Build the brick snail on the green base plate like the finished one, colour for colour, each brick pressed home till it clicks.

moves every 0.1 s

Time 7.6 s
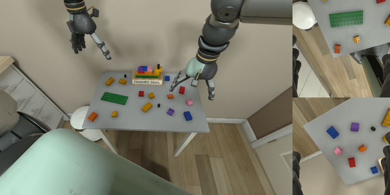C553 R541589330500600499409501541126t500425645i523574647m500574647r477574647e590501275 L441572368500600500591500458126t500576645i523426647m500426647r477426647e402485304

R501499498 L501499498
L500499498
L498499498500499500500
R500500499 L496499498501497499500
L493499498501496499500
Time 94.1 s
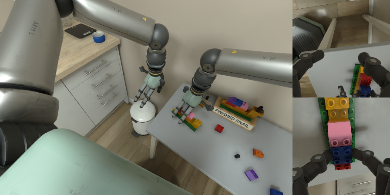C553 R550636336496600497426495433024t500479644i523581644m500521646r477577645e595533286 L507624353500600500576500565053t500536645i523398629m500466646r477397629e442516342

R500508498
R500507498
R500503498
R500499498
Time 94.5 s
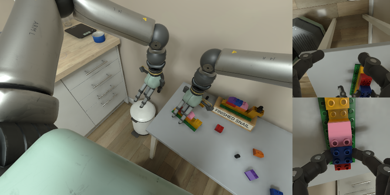C553 R550636336496600497426495433024t500479644i523581644m500521646r477577645e595533286 L507624353500600500576500565053t500536645i523398629m500466646r477397629e442516342

R500498498
hold
hold
hold
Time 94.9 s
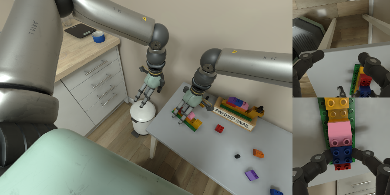C553 R549636336496600497426495433025t500479644i523581644m500521646r477577645e595533285 L507624353500600500576500565053t500536645i523398629m500466646r477397629e441516341

hold
R501499499
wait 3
Rt500516494m500474489
R500498499t500500501m500499500
Rt500499500m500501500
hold
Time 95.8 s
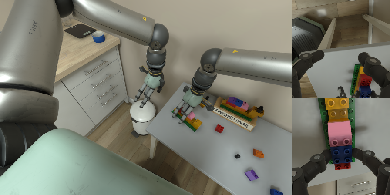C553 R550635336496600497426495433029t500477645i523581644m500523647r477577645e596533285 L507624353500600500576500565053t500536645i523398629m500466646r477397629e441516341

R500496499t500500499
R501492499t500500499m500500499
R503486500t500496500i500501499m500504500r500502499
R507481504t500492500i500511493m500507500r500512494
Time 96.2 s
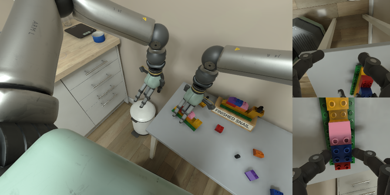C553 R550633336496600497426495433031t500476644i523581644m500524646r477577645e596531284 L507624353500600500576500565053t500536645i523398629m500466646r477397629e441516341

R520485514501502500500i500516490m500506500r500517491
R533494524500504500500t500495500i500515490m500503500r500516490e498497500
R541502530500506500500i500511492r500513491e492502505
R542508533501507500500i500507494r500509493e490511508
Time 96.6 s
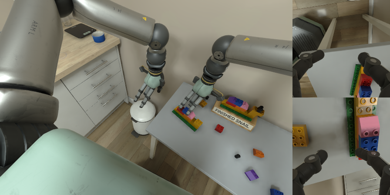C553 R563629346496600497422495437043t500469644i523598633m500530646r477596635e595529285 L507623353500600500576500565053t500536645i523398629m500466646r477397629e441516341

R540513529501506500500r500506495
R533516523501505499500t500500501
R521517515i500504497r500503497
R510516506
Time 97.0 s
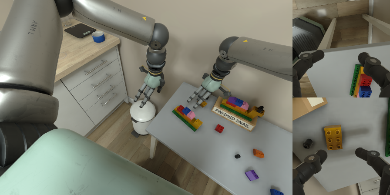C553 R577636357496600498418495443044t500469645i523600632m500530646r477599632e590536288 L507623353500600500576500565053t500536645i523398629m500466646r477397629e441516341

R503509501500501500500i500503497
Ri500501499
hold
R500499498
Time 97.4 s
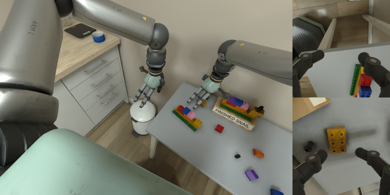C553 R578638358496600498417495444044t500469645i523603629m500530646r477600632e589538289 L507623353500600500576500565053t500536645i523398629m500466646r477397629e441516341

R500500498
R501504497501500499500
R502508497
R502511498500501499500
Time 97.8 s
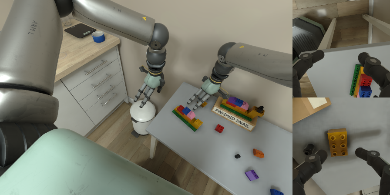C553 R578641357497600498417496444044t500469645i523603629m500530646r477600632e590539289 L507623353500600500576500565053t500536645i523398629m500466646r477397629e441516341

R501513498
R500512498500500500500
R500510498
R500505498
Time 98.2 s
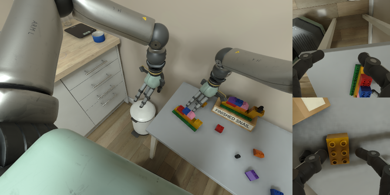C553 R578646357497600498417496444044t500469645i523603629m500530646r477600632e589543289 L507623353500600500576500565053t500536645i523398629m500466646r477397629e441516341

hold
R500499499 L500499499
hold
Rt500502500m500499500r500503497
Rt500505500m500495500
Rt500505500
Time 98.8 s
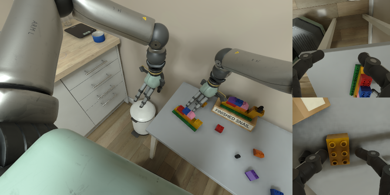C553 R578646357497600498417496444041t500470645i523603629m500528646r477600632e589543290 L507623353500600500576500565053t500536645i523398629m500466646r477397629e441516341

Rt500506500m500495500
Rt500506500m500495500r500503497
Rt500506500m500496500
Rt500506500m500495500
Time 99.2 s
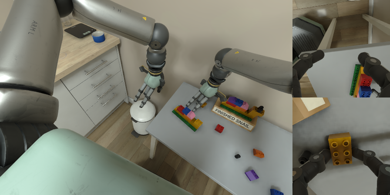C553 R578646357497600498417496444030t500476645i523603629m500523646r477599632e589543290 L507623353500600500576500565053t500536645i523398629m500466646r477397629e441516341

Rt500506498i500499501m500491497r500503497
Rt500518493i500495504m500472488r500500499
Rt500529485i500494505m500457475r500497502
R500497498t500531483i500494505m500455472r500495504
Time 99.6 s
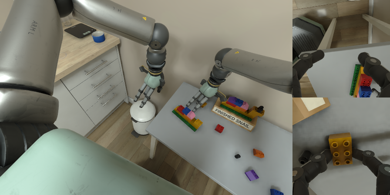C553 R578646357497600498417496444025t500479645i523599632m500521646r477596635e589543290 L507623353500600500576500565053t500536645i523398629m500466646r477397629e441516341

R500489498t500532483i500494505m500454472r500496503
R499479496t500530484i500494505r500497502
R495470487500499500500i500493505
R491465477500498500500i500493504
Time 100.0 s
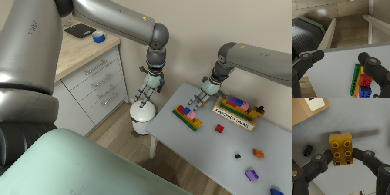C553 R577638355497600498417497444025t500480644i523592638m500522646r477588641e592537287 L507623353500600500576500565053t500536645i523398629m500466646r477397629e441516341

R486470464500496500500i500496503r500501499
R482478455500495501500i500495503e528479478
R480485451499495501500e524483479
R479489450499495500500i500498501
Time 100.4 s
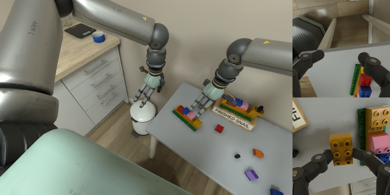C553 R570628338497600498421497439025t500480644i523586642m500522646r477585643e605527278 L507623353500600500576500565053t500536645i523398629m500466646r477397629e441516342

R480495454499495500500i500498501
R483501460499496501500
R489509474
R496514488t500530485i500498501
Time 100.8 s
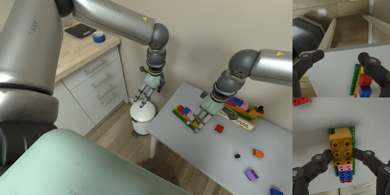C553 R563628321497600498425496434025t500480644i523584643m500522646r477584643e611527272 L507623353500600500576500565053t500536645i523398629m500466646r477397629e441516342

R499512496
R499507499
R499503499
Ri500498501
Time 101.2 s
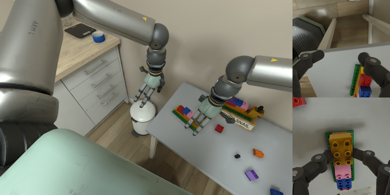C553 R563632320497600497425495434025t500480644i523583643m500522646r477584643e611529273 L507624353500600500576500565053t500536645i523398629m500466646r477397629e441516341

hold
hold
R501501499
R502504500501501500500
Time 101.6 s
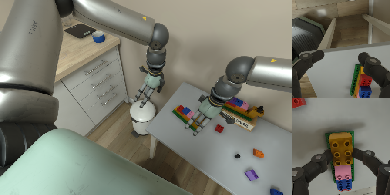C553 R563633320496600497425495435025t500480644i523581644m500522646r477584643e612530273 L507624353500600500576500565053t500536645i523398629m500466646r477397629e441516341

R502504499
R501502499500501500500
R500502499
hold
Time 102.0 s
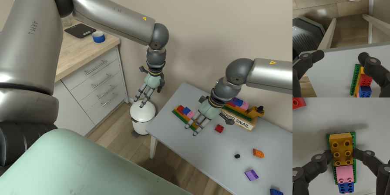C553 R564635320496600497424496436025t500480644i523581644m500522646r477584643e612531273 L507623353500600500576500565053t500536645i523398629m500466646r477397629e441516341

R499501499
R499501499
R500504499
R500507499
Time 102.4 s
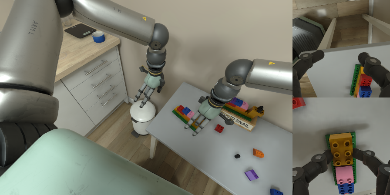C553 R564635321496600498424496436025t500480644i523581644m500522646r477584643e612531273 L507623353500600500576500565053t500536645i523398629m500466646r477397629e441516342

R500510499
R500511499
R500510498
R500509498
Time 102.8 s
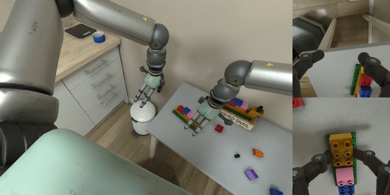C553 R564636321496600498424496436024t500480644i523581644m500522645r477584643e612532274 L507624354500600500576500565053t500536645i523398629m500466646r477397629e442516342

R500504498e499499501
R500499498
R500498498
hold
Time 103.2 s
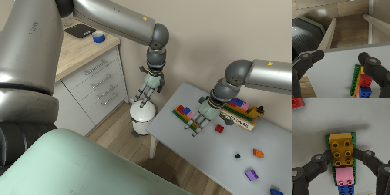C553 R564636320496600497424495436025t500480644i523581644m500522646r477584643e612531273 L507624353500600500576500565053t500536645i523398629m500466646r477397629e441516341

hold
hold
Rt500516494m500474490r500502499
R500498500t500500499m500499500r500501500
